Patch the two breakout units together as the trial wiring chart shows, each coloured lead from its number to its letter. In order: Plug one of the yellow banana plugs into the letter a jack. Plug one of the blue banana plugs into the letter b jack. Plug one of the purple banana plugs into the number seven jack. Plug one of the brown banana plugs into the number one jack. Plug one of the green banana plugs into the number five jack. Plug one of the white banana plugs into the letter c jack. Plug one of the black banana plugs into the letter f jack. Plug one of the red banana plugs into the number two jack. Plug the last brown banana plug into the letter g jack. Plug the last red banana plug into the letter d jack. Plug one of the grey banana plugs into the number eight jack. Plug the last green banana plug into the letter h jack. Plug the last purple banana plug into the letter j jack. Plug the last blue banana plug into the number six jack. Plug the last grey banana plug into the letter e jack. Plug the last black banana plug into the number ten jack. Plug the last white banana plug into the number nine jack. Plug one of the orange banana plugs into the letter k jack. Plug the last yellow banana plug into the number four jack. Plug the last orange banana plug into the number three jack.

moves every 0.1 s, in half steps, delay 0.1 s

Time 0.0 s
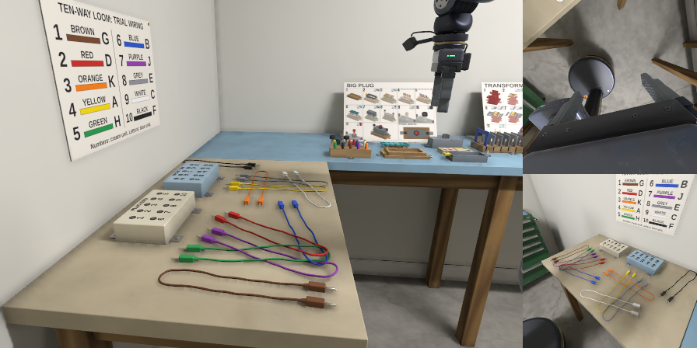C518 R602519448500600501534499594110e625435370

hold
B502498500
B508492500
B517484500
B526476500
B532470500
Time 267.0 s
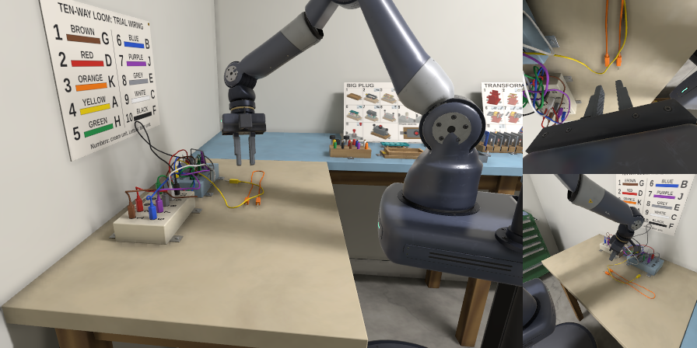C518 R486556453505589456598503518024e544452445

R527532522444526496500
R525540518455520497500
R520544517468514495500
R512540510481508494500
R509534504493504495500
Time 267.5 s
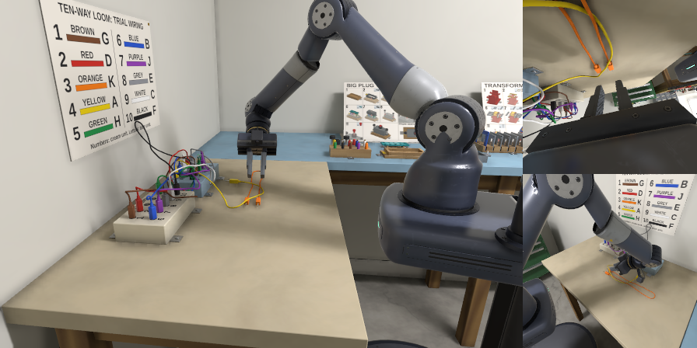C518 R493568458497562422600501498024e539470467

R504518500
R502504499500500500500
hold
hold
hold
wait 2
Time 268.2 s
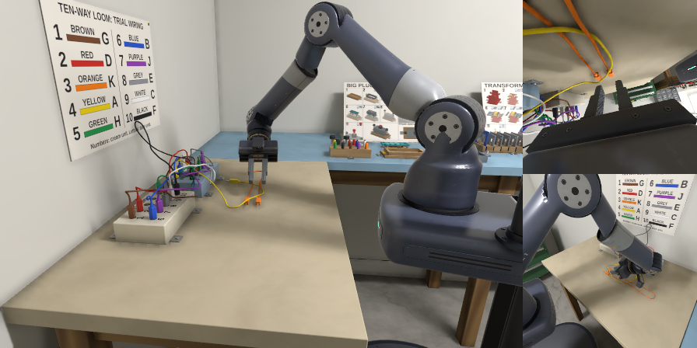C518 R493570459497562421600500497024e538471468

R501500497
hold
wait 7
R507504478500500500497
R511510458
R509514445
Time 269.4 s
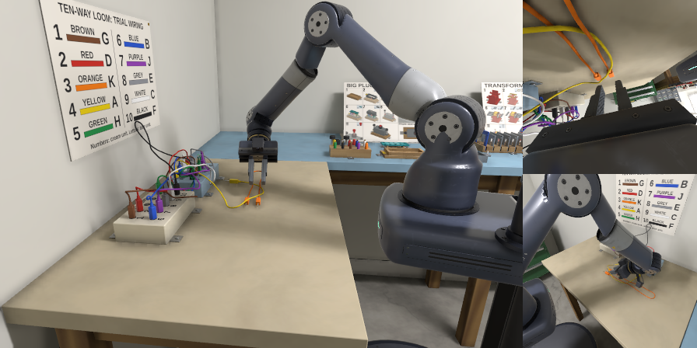C518 R493571457497562421600500497021e538471467

R504516448502500499500
R502520461
R502522478
R502522495
R503516505
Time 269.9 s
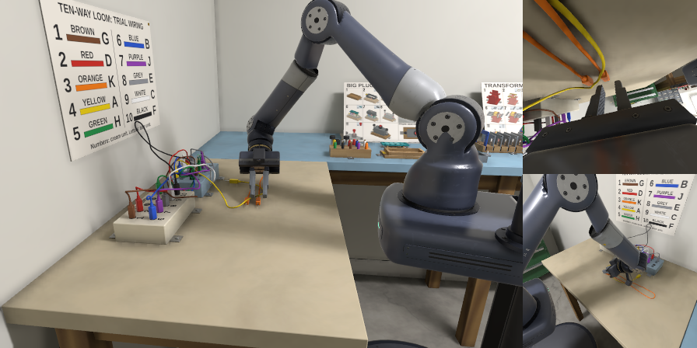C518 R494577445498562422600500497021e535471463

R502510512
R501506515
R502504512
R502502508
hold
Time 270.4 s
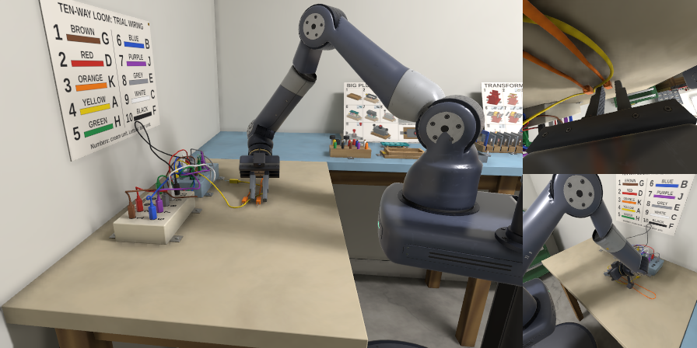C518 R494579448498562422600500497021e535473465

R501498502
hold
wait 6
R502498499500500500479
hold
hold
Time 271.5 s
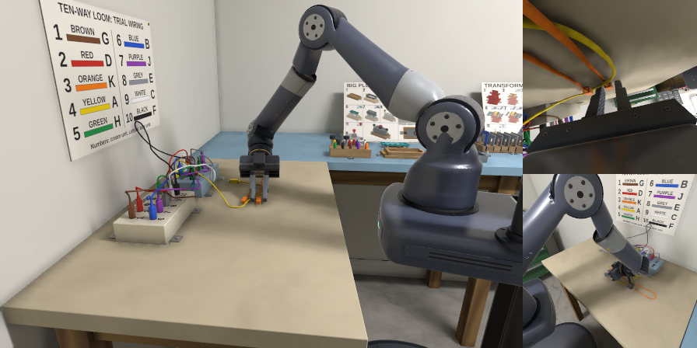C518 R494579449498562422600500497013e535473465

hold
hold
R501494486500496500500
R501488468500492500500
R495474453502488504500
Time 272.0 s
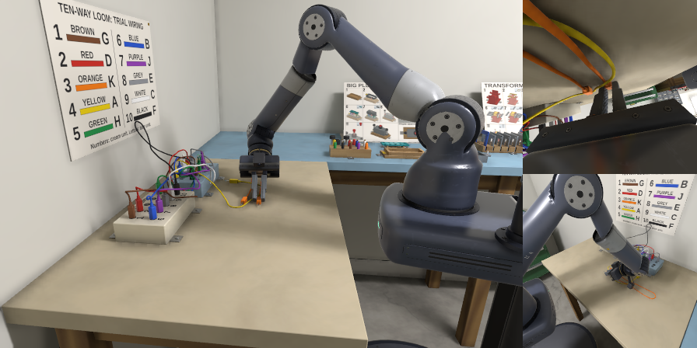C518 R494579448499562422600500498011e534473465

R491460448504486507500
R483440473510486519500
R476428506517490532500
R477434537523490544500
R480450556530488552500
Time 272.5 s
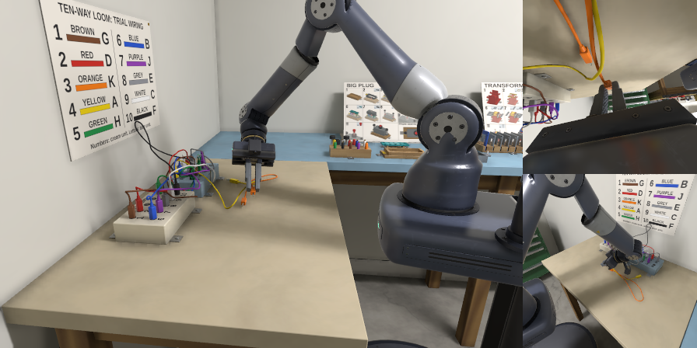C518 R490566440498568427599513510011e538462454

R484462567534486555500
R483468570536484551500
R480474574541482546500
R479478577544480545500
R478482577547478541500
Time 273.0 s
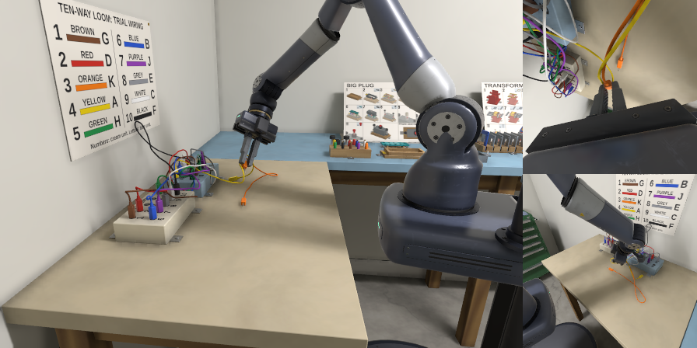C518 R484555460469582452577551538011e553449451

R475486577548476536500
R471488579551474532500
R468490580553474531500
R464494578553472526500
R461500575554470521500
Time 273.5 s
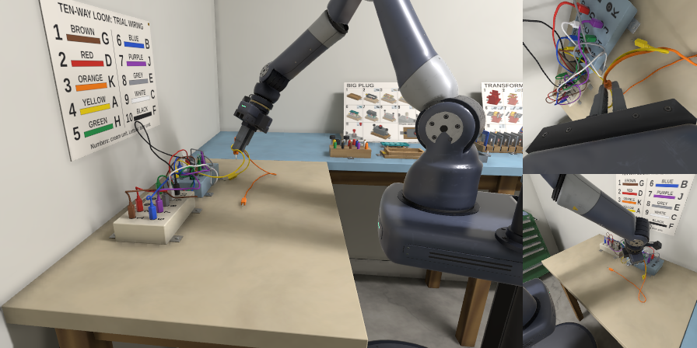C518 R476552481450585482548544576011e556448452

R454506567554470517500
R449512561553470515500
R446518547544472511500
R445522534535478506500
R448524521522486504500
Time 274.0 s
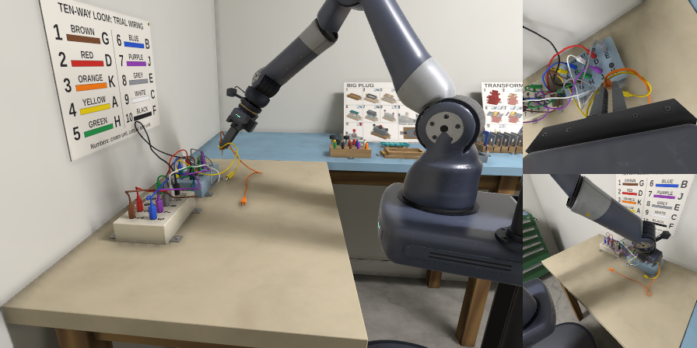C518 R463555498441581505520508598011e548454455

R452526512511490503500
R461522503504494503500
R471516497501496502500
R487506498
R497500499501500502500
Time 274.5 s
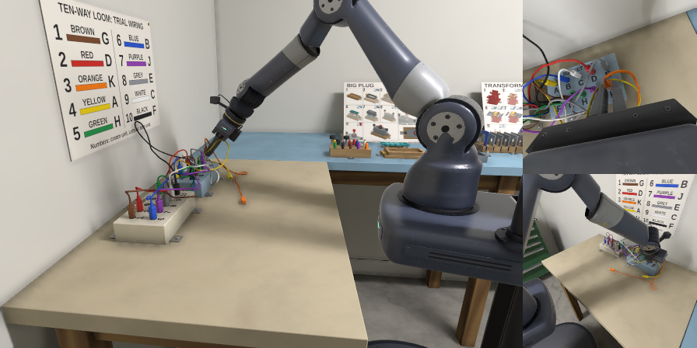C518 R452561500439579507512500599011e541461458

hold
hold
hold
hold
hold
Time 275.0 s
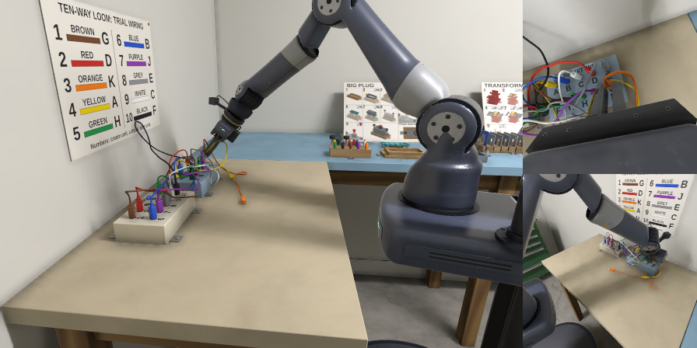C518 R451561500439579508512500599011e541461458

hold
hold
hold
hold
R502502499500500504500
R503504501502500508500
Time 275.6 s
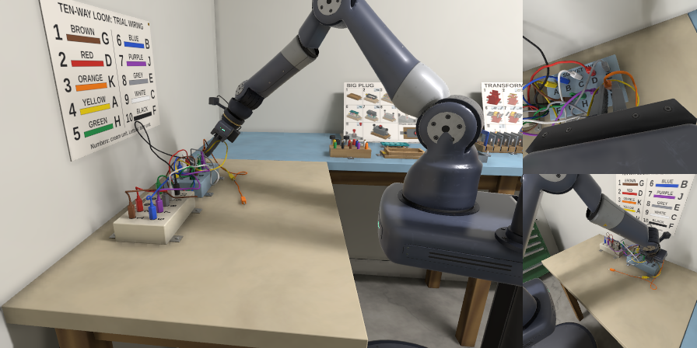C518 R451562500438578508512500599011e541461458

R503506501
R503506501
R502508499
R502508499
R502510499
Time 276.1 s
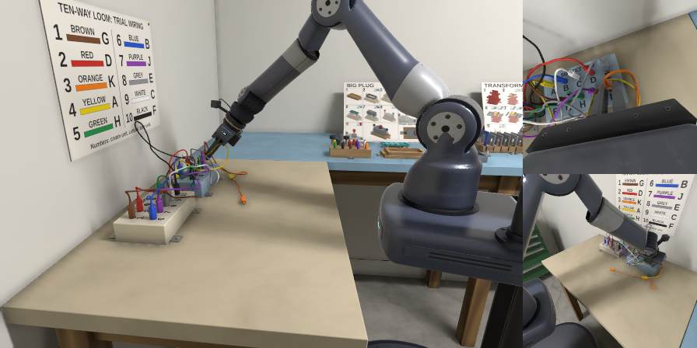C518 R452564500436577508512500599011e541462458

R502514499
R502516499500500500500
hold
hold
hold
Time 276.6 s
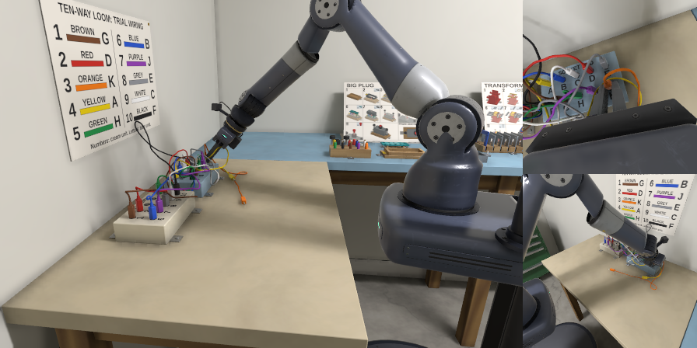C518 R452566500436576508512500599011e540463459

R501510502
R501518502
R501524502
R500532500
R500534500
hold
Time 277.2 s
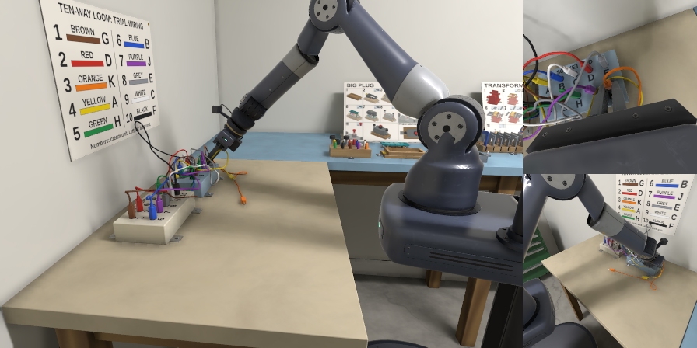C518 R452568500435575508512500599011e539464460

R501518502
R501510502
R501504502
R501500502
hold
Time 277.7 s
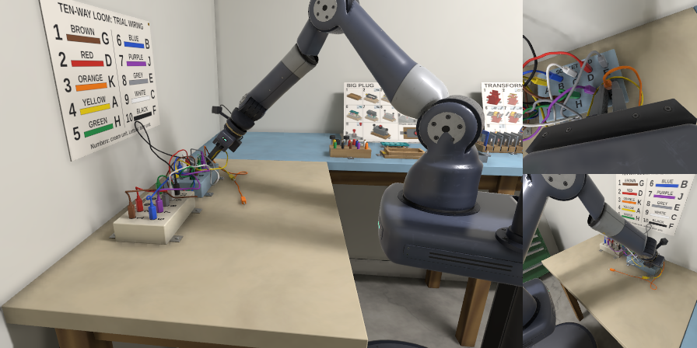C518 R452568500436576508512500599011e539464460

hold
R503500501500500500513
hold
hold
hold
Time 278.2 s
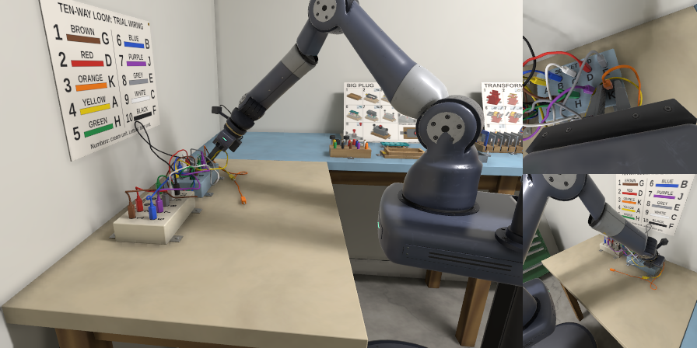C518 R452568500436576508512500599024e539464460

R502496499
R506486499
R514474497
R525458496
R531448495499502498500
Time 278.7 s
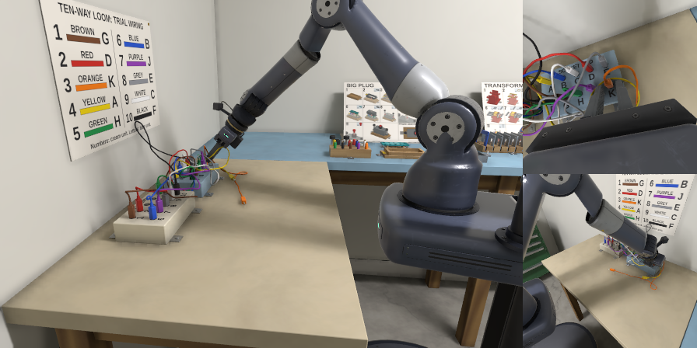C518 R454564499436576508512500599024e541462459

R528450497494508494500
R523458497489516488500
R520466499482526478500
R520470499478534471500
R521474500473540467500
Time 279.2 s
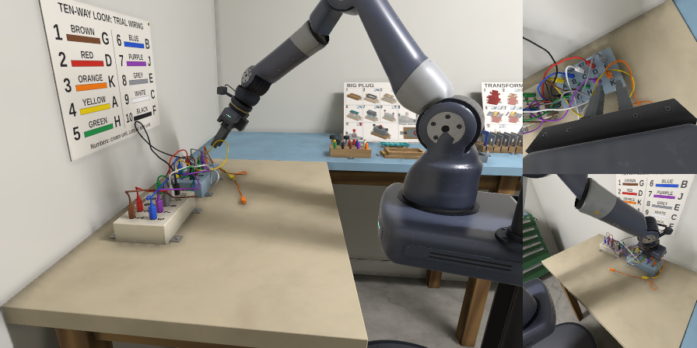C518 R460553499447584508527508596024e547454454

R523476501472544465500
R526482502471546463500
R525488500469546462500
R525500500469544462500
R526510502469544462500
